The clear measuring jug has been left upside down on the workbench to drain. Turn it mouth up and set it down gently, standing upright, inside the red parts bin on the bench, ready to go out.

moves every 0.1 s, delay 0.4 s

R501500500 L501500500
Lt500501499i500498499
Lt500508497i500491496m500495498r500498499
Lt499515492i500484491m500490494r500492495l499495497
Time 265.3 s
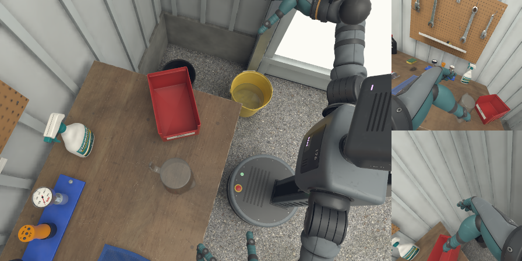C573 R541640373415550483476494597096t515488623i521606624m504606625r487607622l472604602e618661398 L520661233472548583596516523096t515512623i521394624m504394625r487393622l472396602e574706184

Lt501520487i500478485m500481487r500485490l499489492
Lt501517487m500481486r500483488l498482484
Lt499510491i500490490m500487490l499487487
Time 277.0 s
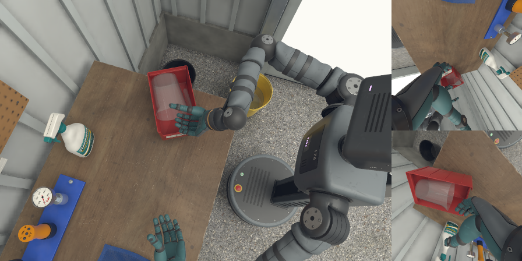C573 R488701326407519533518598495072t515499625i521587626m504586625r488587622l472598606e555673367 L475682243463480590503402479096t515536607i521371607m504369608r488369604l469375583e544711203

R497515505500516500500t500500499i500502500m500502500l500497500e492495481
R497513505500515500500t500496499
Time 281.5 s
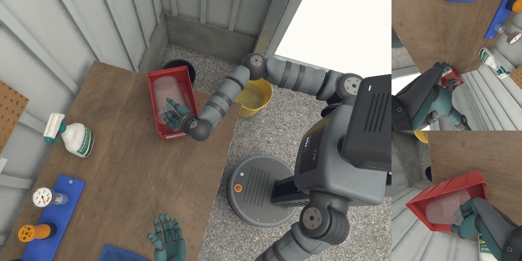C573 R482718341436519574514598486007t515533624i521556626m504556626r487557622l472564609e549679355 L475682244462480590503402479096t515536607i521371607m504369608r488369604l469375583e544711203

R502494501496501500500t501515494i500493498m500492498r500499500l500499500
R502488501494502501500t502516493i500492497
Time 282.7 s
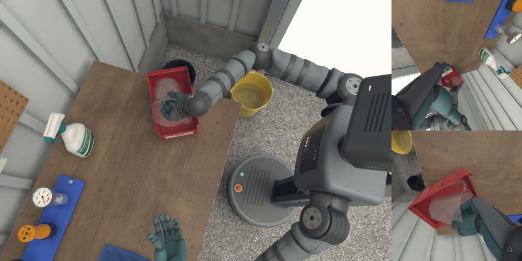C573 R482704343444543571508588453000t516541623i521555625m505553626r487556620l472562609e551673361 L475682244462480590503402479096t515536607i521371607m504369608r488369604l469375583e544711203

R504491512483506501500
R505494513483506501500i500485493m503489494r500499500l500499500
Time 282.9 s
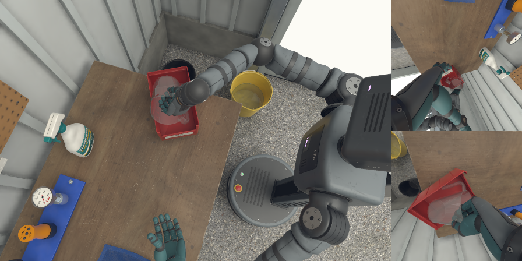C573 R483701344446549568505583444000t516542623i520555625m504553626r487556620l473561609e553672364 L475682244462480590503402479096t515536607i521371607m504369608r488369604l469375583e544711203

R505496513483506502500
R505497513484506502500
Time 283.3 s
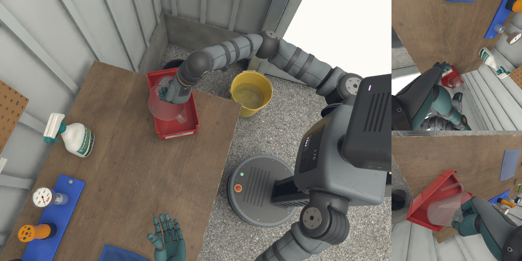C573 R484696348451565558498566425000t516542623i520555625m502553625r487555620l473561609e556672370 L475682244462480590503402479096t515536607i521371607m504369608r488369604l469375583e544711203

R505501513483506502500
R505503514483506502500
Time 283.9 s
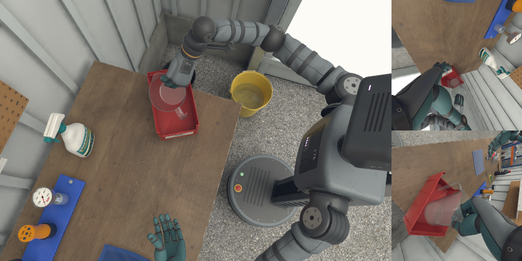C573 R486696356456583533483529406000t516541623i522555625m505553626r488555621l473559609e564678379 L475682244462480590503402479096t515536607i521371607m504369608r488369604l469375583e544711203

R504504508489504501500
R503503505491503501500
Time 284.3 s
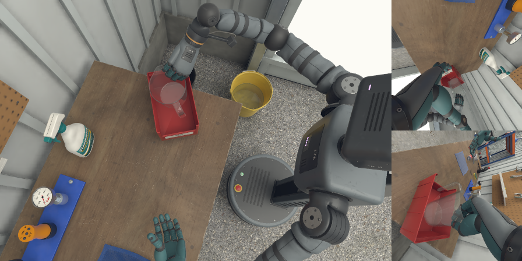C573 R488698361457589515474504404000t516541623i522555624m505553626r488555621l473559609e569683383 L475682244462480590503402479096t515536607i521371607m504369608r488369604l469375583e544711203

R502499500500500500500
hold
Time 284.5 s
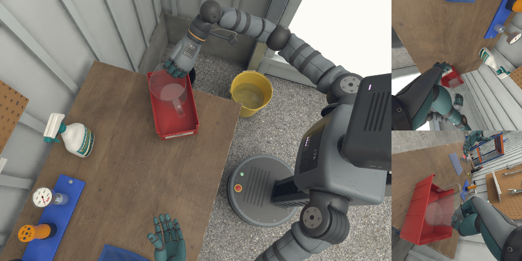C573 R488699363456590509471495405000t516541623i522555624m505553626r488555621l473559609e571686385 L475682244462480590503402479096t515536607i521371607m504369608r488369604l469375583e544711203

hold
Rt500523489i498486494m500487493l500499500
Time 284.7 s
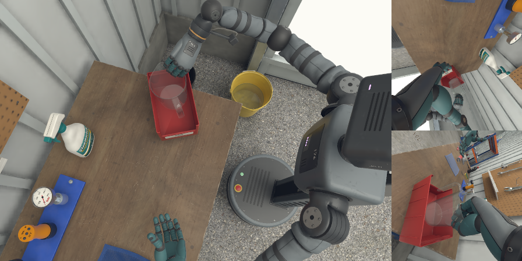C573 R488700363456590505469491405000t516541623i522555624m505553626r488555621l473559609e572687385 L475682244462480590503402479096t515536607i521371607m504369608r488369604l469375583e544711203

R502500499
hold
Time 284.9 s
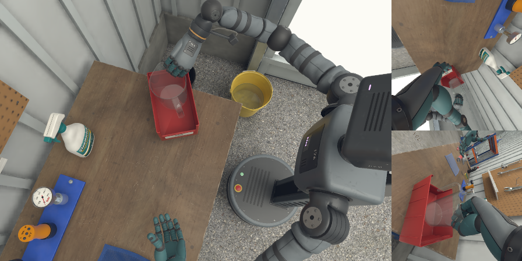C573 R488700363456590506469491405000t516541623i522555624m505553626r488555621l473559609e572687385 L475682244462480590503402479096t515536607i521371607m504369608r488369604l469375583e544711203

hold
R502499500499500500500
hold
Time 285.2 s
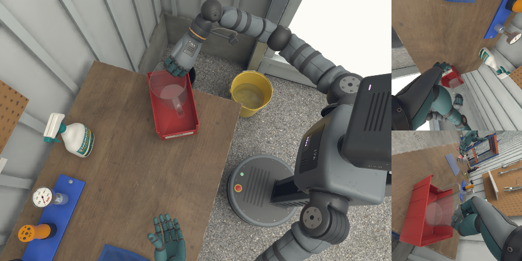C573 R488700363456590506469491405000t516541623i521555624m505553626r488555621l473559609e572687385 L475682244462480590503402479096t515536607i521371607m504369608r488369604l469375583e544711203

hold
R501509501498497501500
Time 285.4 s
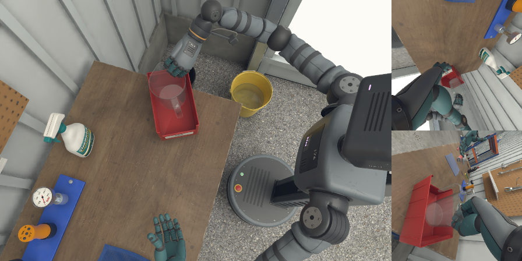C573 R488700363456590506469491405000t515541623i520555625m504553626r488555620l473558609e572687385 L475682244462480590503402479096t515536607i521371607m504369608r488369604l469375583e544711203

R500519502496494502500
R500527502495492502500
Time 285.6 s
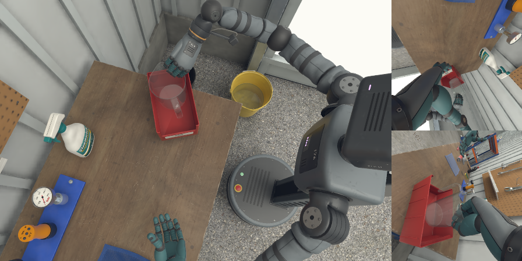C573 R488700363456590505469491405000t515541623i520555625m504553626r488555620l473558609e572687385 L475682244462480590503402479096t515536607i521371607m504369608r488369604l469375583e544711203

R500530502495492503500
R500528502496494502500
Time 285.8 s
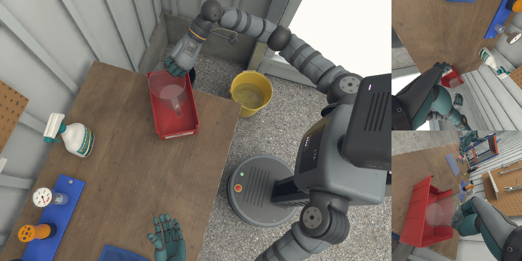C573 R489700363457590505469491405000t515541623i520555625m504553626r488555620l473558609e572687385 L475682244462480590503402479096t515536607i521371607m504369608r488369604l469375583e544711203

R500524502497495502500
R501518500
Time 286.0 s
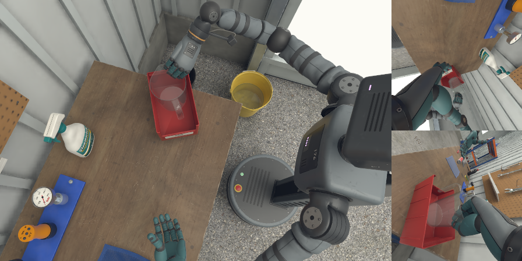C573 R488703363456590502472489405000t515541623i520555625m504553626r488555620l473558609e572689385 L475682244462480590503402479096t515536607i521371607m504369608r488369604l469375583e544711203

R502513500 L502500500
R502508500
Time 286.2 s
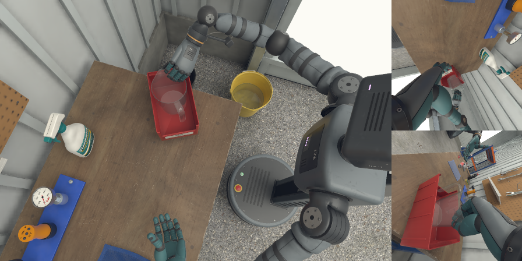C573 R488710363455589496479485403000t515541623i520555625m504553626r488555620l473558609e573692384 L475682244462480590503402479096t515536607i521371607m504369608r488369604l469375583e544711203

R502506501
R502504500
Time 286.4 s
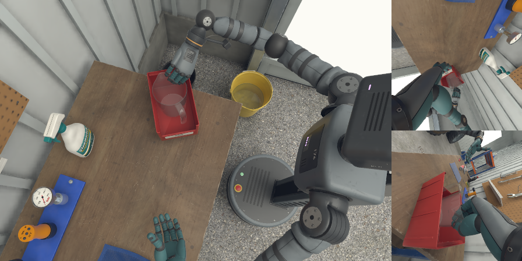C573 R487717363453588490484481403000t515541623i520555625m504553626r488555620l473558609e572695383 L475682244462480590503402479096t515536607i521371607m504369608r488369604l469375583e544711203

R502505500t501522490m502486492r500498499l500499500
R501506501
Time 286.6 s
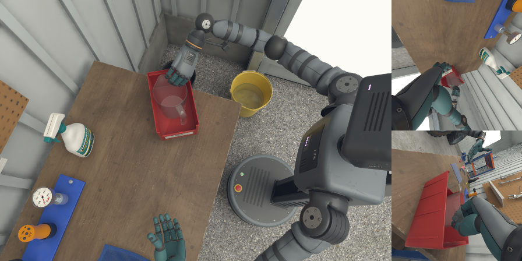C573 R487720363453588490485481403000t515541623i520555625m504553626r488555620l473558609e573696382 L475682244462480590503402479096t515536607i521371607m504369608r488369604l469375583e544711203

hold
hold
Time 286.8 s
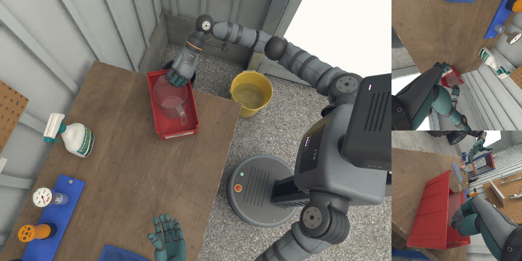C573 R487721363453588490485481403000t515541623i520555625m504553626r488555620l473558609e573697382 L475682244462480590503402479096t515536607i521371607m504369608r488369604l469375583e544711203

hold
R501504500t500511496i500493497m503492496r500499500
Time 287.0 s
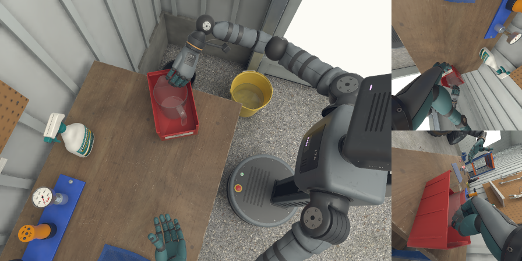C573 R487721363452587490485481403000t515541623i520555625m503553626r488555620l473558609e573697382 L476682244462480590503402479096t515536607i521371607m504369608r488369604l469375583e544711203

R502502500t500499500i500499500m500499500r500499500
R502501500i500501500m499501500r500501500l500501500
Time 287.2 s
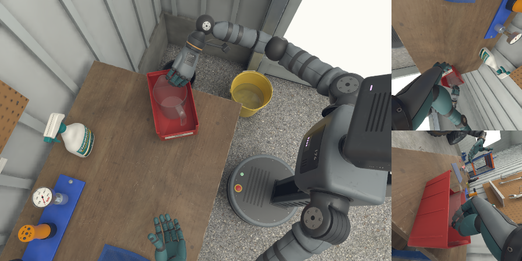C573 R487722363452587490485480403000t515541623i520555625m501552625r488554620l473557609e573697382 L476682244462480590503402479096t515536607i521371607m504369608r488369604l469375583e544711203

R502500501t500499500i500502500m499502500r500502500l500502500
R502499500t500499500i500502500m499502500r500503500l500503500
R502497499t500498500i500503500m500502500r500503500l500504500
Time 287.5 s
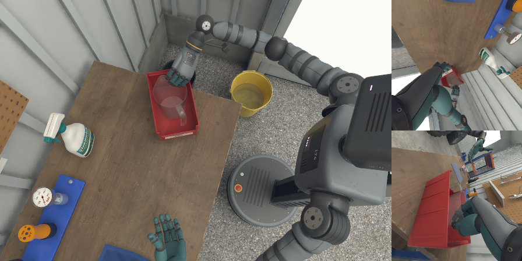C573 R487721363452587490485480403000t514540623i519555625m502552626r488554620l473557609e573697382 L475682244462480590503402479096t515536607i521371607m504369608r488369604l469375583e544711203

R502492498t500490500i500509500m500511499r500509500l500508500
R501486497t501485500i501514500m501515499r500514501l500510500
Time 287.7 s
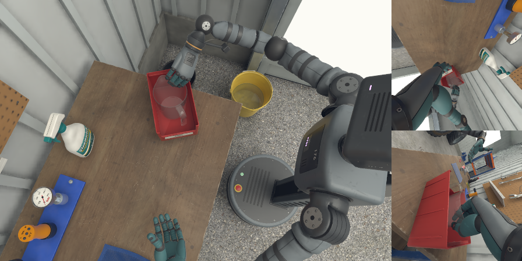C573 R487721363453588490485481403001t514539624i519556625m501554626r487555620l473558609e573697382 L475683244462480590503402479096t515536607i521371607m504369608r488369604l469375583e544711203

R502480498t501482501i501518501m502518500r499517501l500512501
R505475499t500481500i501519500m501514500r500518501l500515500
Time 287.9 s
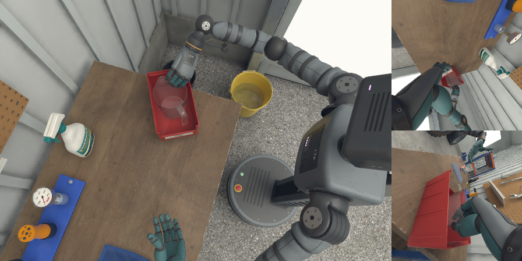C573 R487721363453588490485481403003t514538624i519557625m500555626r487557620l473560609e573697382 L475682244462480590503402479096t515536607i521371607m504369608r488369604l469375583e544711203

R511469500t500481500i501519500m502518500r501515501l499520500
R517466500t500481500i501518500m502519500r501518501l500518498
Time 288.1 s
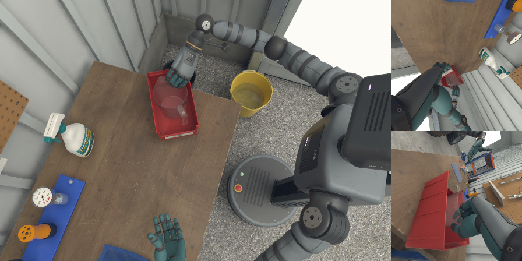C573 R487720363453588490485481403008t514536624i519560625m501557626r487559620l473562609e573696382 L475682244462480590503402479096t515536607i521371607m504369608r488369604l469375583e544711203

R526468501t500482500i500518500m502520500r501520500l500515496
R531472501t500487500i500512500m501514500r500515499l500509496
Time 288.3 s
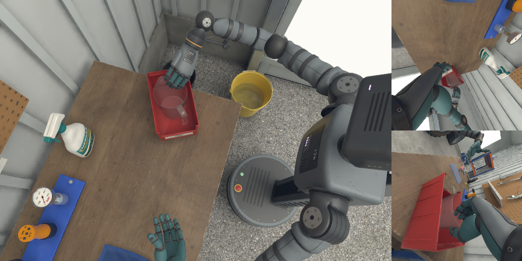C573 R487714362453588490485481403036t515522624i520574625m502572625r487573621l473572610e572694383 L475682244462480590503402479096t515536607i521371607m504369608r488369604l469375583e544711203

R531476501i500505500
R527479501l499506497
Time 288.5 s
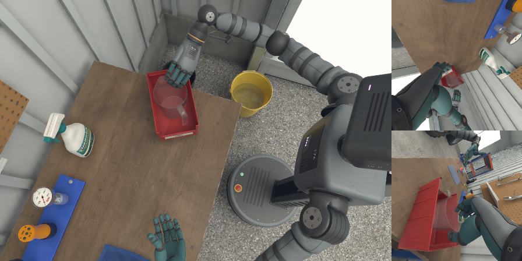C573 R490707362453588490485481403059t515510624i521586625m503582625r487583622l472586610e573692384 L475682244462480590503402479096t515536607i521371607m504369608r488369604l469375583e544711203

R521483501i500499500
R515487500
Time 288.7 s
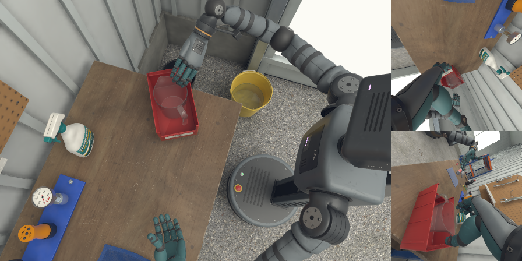C573 R494702362453588490485481403077t515501624i521595626m504592626r488593623l473592608e576690387 L475682244462480590503402479096t515536607i521371607m504369608r488369604l469375583e544711203

R508492500
hold
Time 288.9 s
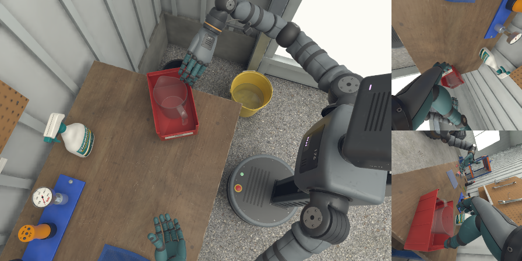C573 R502695363453588490485481403091t515494624i521601625m504599625r488601622l473595607e581689390 L476682244463480590503402479096t515536607i521371607m504369608r488369604l469375583e544711203

hold
hold
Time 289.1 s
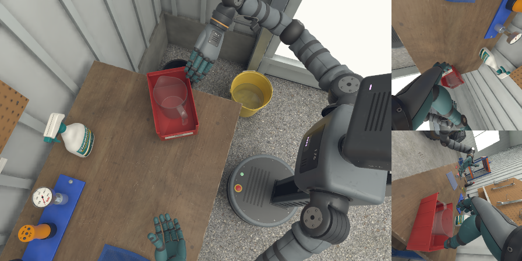C573 R506692363453588490485481403091t515494624i521600626m504599625r488601621l473596606e584688392 L475682244462480590503402479096t515536607i521371607m504369608r488369604l469375583e544711203

hold
hold
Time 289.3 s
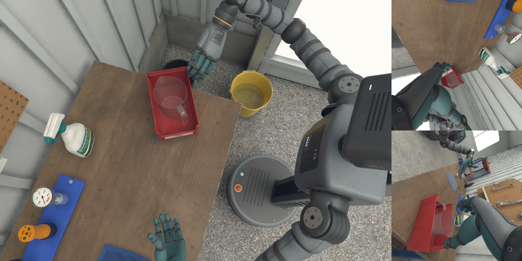C573 R507690363453588490485481403091t515494624i521600625m504599625r488601621l473596606e584687392 L475682244462480590503402479096t515536607i521371607m504369608r488369604l469375583e544711203

hold
hold
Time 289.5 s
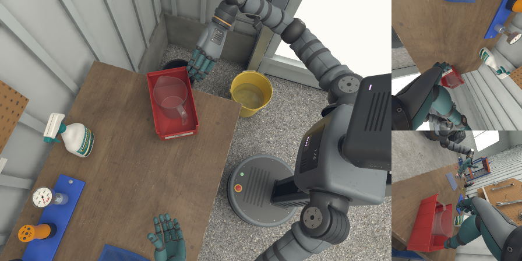C573 R507690363453588490485481403091t515494624i521600625m504599625r488601621l473596606e584687392 L475682244462480590503402479096t515536607i521371607m504369608r488369604l469375583e544711203

hold
hold
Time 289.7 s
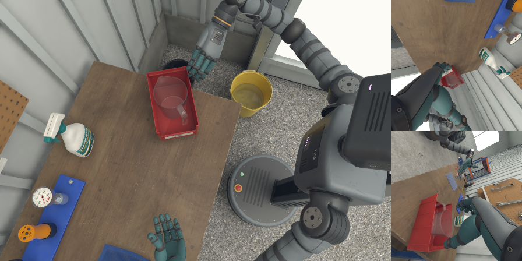C573 R507690363453588490485481403091t515494624i521600625m504599625r488601621l473596606e584687392 L475682244462480590503402479096t515536607i521371607m504369608r488369604l469375583e544711203

hold
hold
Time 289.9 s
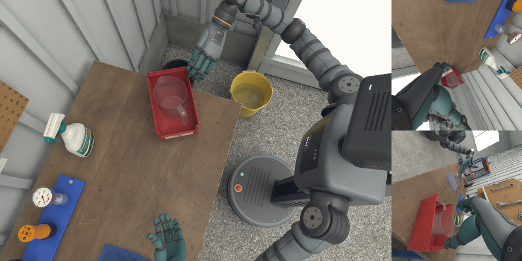C573 R507690363453588490485481403091t515494624i521600625m504599625r488601621l473596606e584687392 L475682244462480590503402479096t515536607i521371607m504369608r488369604l469375583e544711203

hold
hold
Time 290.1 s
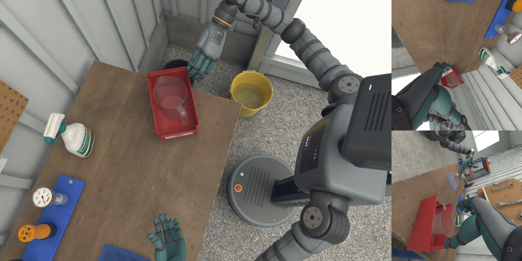C573 R507690363453588490485481403091t515494624i521600625m504599625r488601621l473596606e584687392 L475682244462480590503402479096t515536607i521371607m504369608r488369604l469375583e544711203

done
